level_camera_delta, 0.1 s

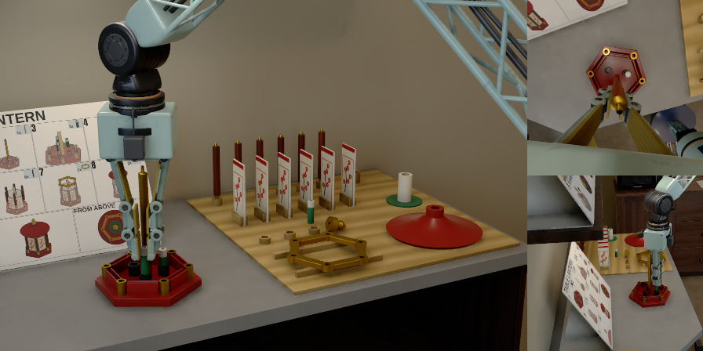R -206 579 1379, 0 100 0, 100 0 0, 13. Camera 675, 0 31 95, 100 0 0

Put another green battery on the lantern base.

R500506500500500500488
